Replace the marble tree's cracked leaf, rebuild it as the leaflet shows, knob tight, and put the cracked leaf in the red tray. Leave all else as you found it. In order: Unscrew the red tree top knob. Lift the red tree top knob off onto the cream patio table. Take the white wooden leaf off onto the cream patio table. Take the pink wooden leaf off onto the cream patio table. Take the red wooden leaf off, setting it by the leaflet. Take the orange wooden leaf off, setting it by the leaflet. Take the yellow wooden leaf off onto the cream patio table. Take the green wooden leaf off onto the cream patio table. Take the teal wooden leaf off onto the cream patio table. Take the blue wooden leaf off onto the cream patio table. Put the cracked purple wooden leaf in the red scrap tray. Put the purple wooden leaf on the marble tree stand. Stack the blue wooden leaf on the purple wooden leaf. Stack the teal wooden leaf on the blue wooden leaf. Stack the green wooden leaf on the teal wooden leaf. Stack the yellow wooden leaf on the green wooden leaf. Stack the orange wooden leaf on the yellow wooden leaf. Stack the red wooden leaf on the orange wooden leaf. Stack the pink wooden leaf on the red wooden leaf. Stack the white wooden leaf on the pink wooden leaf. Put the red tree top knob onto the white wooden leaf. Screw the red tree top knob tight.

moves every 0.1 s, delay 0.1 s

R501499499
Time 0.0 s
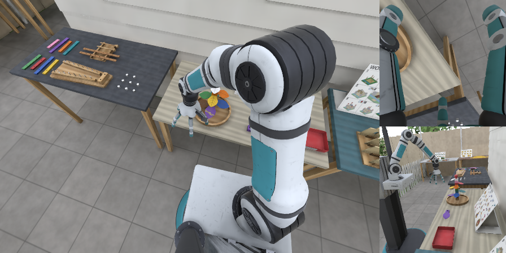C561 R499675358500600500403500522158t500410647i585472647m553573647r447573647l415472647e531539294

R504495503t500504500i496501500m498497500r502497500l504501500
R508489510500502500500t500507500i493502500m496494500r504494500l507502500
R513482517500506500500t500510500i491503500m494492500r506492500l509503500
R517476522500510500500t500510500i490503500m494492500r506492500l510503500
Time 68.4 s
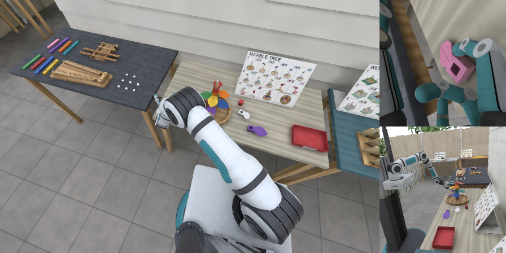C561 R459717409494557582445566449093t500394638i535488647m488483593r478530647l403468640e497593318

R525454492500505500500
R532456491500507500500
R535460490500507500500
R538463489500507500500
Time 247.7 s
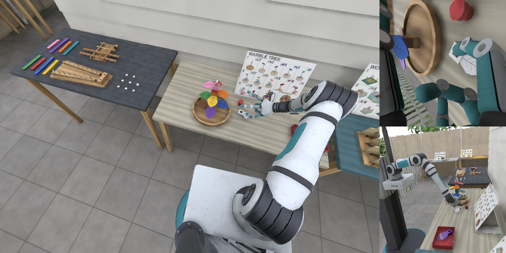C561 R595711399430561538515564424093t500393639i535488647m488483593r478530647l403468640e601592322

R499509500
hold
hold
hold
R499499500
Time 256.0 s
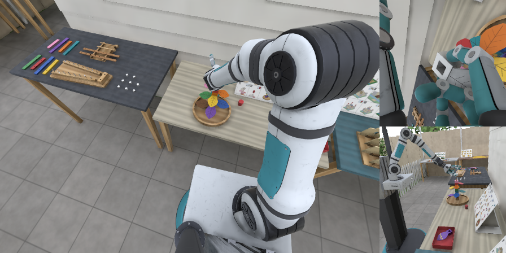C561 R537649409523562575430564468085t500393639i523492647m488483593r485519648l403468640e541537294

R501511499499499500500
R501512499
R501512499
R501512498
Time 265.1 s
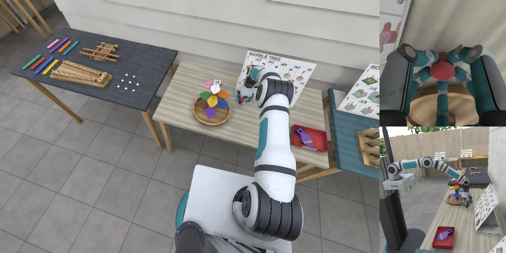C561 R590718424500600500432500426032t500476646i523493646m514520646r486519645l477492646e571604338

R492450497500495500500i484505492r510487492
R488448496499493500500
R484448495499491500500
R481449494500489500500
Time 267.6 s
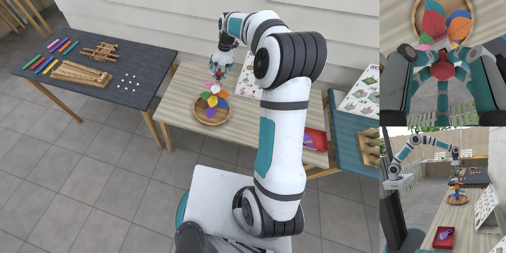C561 R537648411500600500484500401032t500476646i523492646m514519646r486519645l477492646e546552314

R501507499
R501507498
R501506498
R501506499
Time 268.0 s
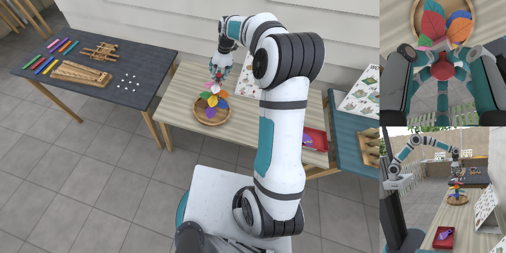C561 R537651410500600500484500401032t500476646i523492646m514519646r486519645l477492646e546552315

hold
hold
hold
R501499499500522500500
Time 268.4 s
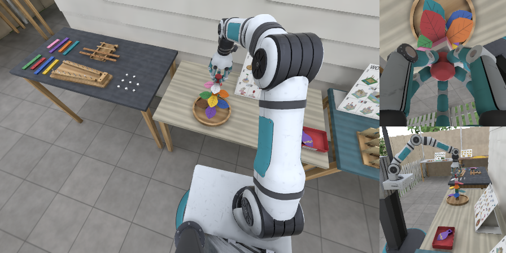C561 R537653411500600500484500401032t500476646i523493646m514520646r486520646l477493646e546553316

R501499499500544500500
R501499499500552500500
R501499499500553500500
R501499499500553500500
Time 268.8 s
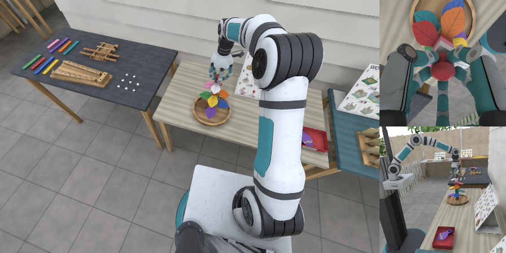C561 R537653411500600500430500428032t500476646i523493646m514519646r486520646l477493646e546553316

R501499499500553500500
R501499499500553500500
R501499499500553500500
R501499499500553500500
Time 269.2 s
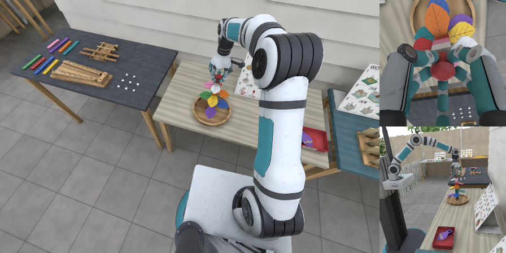C561 R537653411500600500400500500032t500476646i523492646m515519646r486520646l477493646e546553316

R501499499500552500500
R501499499500552500500
R501499499500553500500
R501499499501553500500t500511494r508487493
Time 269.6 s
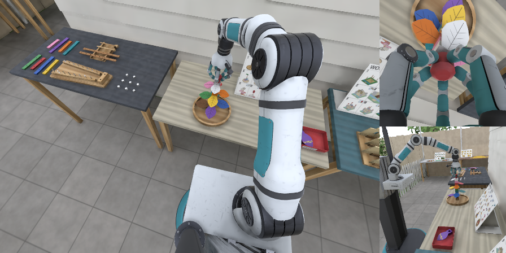C561 R537653410500600500429501570032t500476646i523492646m515519646r486520645l477493646e546553316

R501499499501553500500
R501499499500553500500
R501499500500553501500
R501499500501553500500
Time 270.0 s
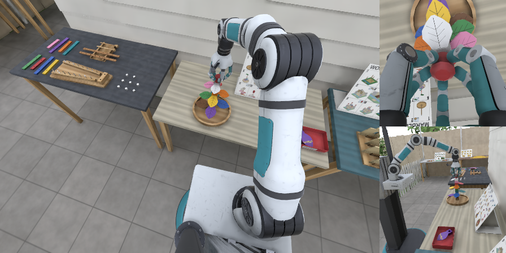C561 R537653411500600499501501600032t500476645i523492646m514519646r486519646l477493646e546553316

R501499499501553500500
R501499499500553500500
R501499499500553500500
R501499499501552500500
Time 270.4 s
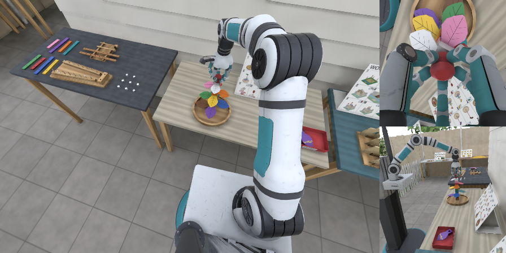C561 R537653411500600499572500570032t500476645i523492646m514519646r486519646l477492646e546553316

R501499499501552500500
R501499499500553500500
R501499499500553500500
R501499499501553500500
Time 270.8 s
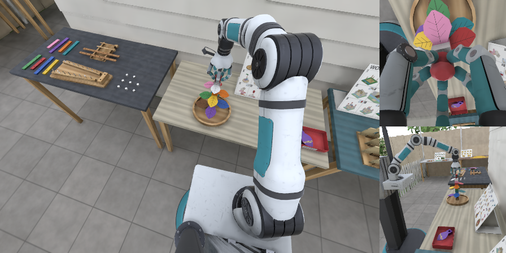C561 R537653411500600500600500498032t500476645i523492646m514519646r486519646l477492646e546553316

R501499499501553500500
R501499500500553500500
R501499500500553500500
R501499499500552500500
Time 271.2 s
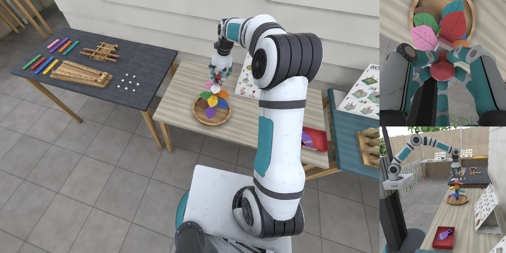C561 R537653411500600500569500428032t500476645i523492646m514519646r486519646l477493646e546553316

R501499499500539500500
R501499499500518500500
hold
hold
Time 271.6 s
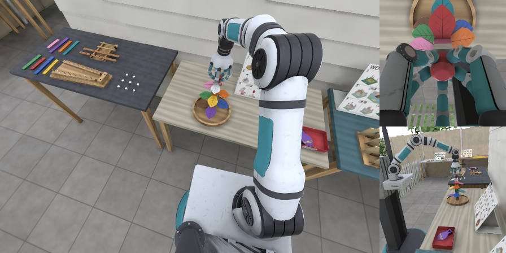C561 R537653411500600499530500405032t500476645i523493646m514519646r486519646l477493646e546553316

Rt500508497i489504495m493490495r507491495l512503495
Rt500502499i497501499m498497499r502497499l504501499
Rt500499500i501500500m501500500r500501500l499500500
R501499500
Rm500500499r500500499
R501499499501496500500t500499500i501499500m500500499r500500499l500500499
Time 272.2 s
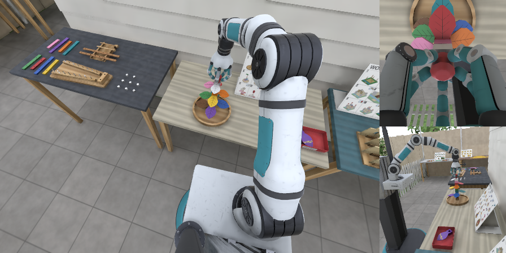C561 R537653411500600499531500405036t500474645i524492646m515521646r484521646l475492646e546553316

R501498499501478500500t500497500i503499500m502502500r499501500l498499500
R500498499500458500500m502502500r499502500
R500498499500449500500t500499500i502499500l498499500
R501499498500448500500
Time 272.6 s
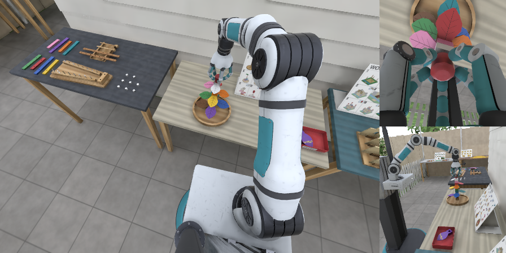C561 R537653411500600500567500426040t500472645i527492646m517523646r483523646l473492646e546553316

R501498498500447500500i501499500l499499500
R501498498500447500500t500498500i502499500m501501500r499501500l498500500
R501499499500447500500t500498500l498500500
R501499499500447500500t500497501
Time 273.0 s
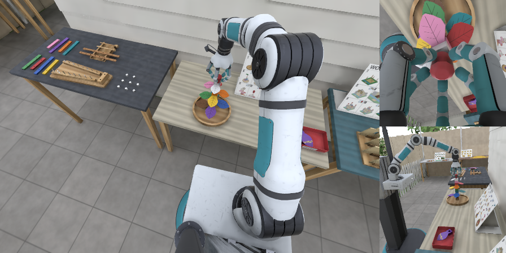C561 R537652411500600500600500495042t500471645i528491646m517524646r483524646l472491646e546553316

R501499499500447500500m501501500r499501500
R500499499500447500500
R500499499500447500500
R501499498500447500500
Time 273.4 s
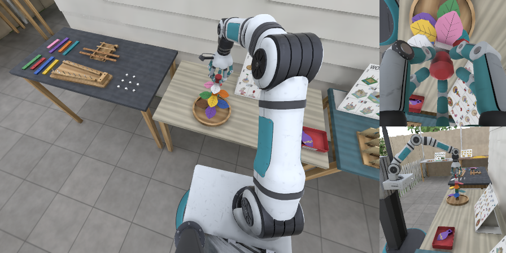C561 R537653411500600500573500568045t500469646i529490646m518525646r482525646l471491646e546553316

R501499498500447500500
R501499499500447500500
R501499499500447500500
R501499499499447500500
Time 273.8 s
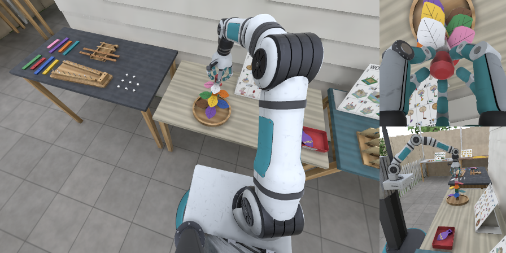C561 R537653411500600500503500600046t500469646i529490646m518525646r482525646l471491646e546553315

R501498498500447500500
R501499499500447500500
R501499499500447500500
R500499499500447500500
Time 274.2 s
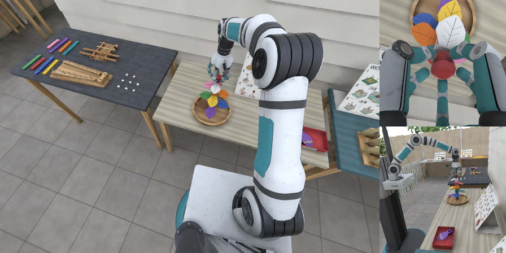C561 R537653411500600500431500572046t500469646i529490646m518525646r482525646l471491646e546553316

R500498498500447500500
R501498498500447500500
R501499499500447500500
R501499499500447500500
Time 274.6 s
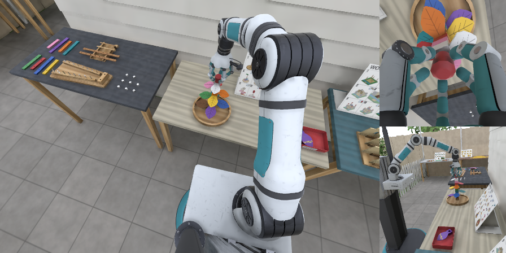C561 R537652411500600500400500501046t500469646i529490646m518525646r482525646l471491646e546553316

R500499499500447500500
R501499498500447500500
R501499498500447500500
R501499499500447500500
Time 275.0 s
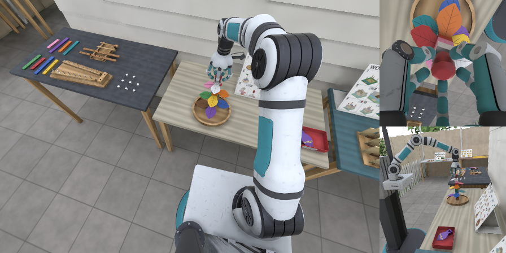C561 R537653411500600499429500429046t500469646i529490646m518525646r482525646l471491646e546553316

R501499499500447501500
R501499499500461501500
R501498499501482500500
hold
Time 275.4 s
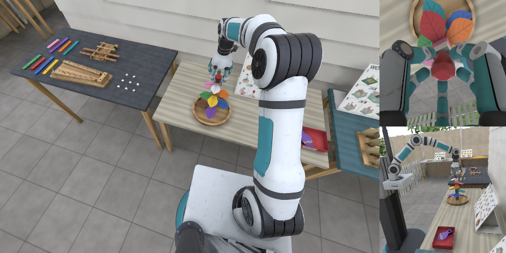C561 R537653411500600500486500401046t500469646i529490646m518525646r482525646l471491646e546553316

R500499498
Ri501500500m500501500r500501500l499499500
Rt500503500i498501500m498498500r502498500l503500500
Rt500507500i494502500m496495500r504495500l506502500
